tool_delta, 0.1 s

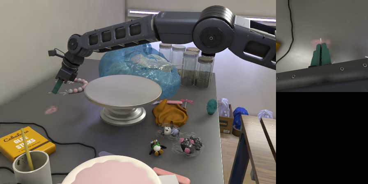R -335 421 919, -53 85 -4, -8 0 100, 2. Camera 510, 1 42 91, 100 -3 0

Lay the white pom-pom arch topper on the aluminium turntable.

R521498441502500497498
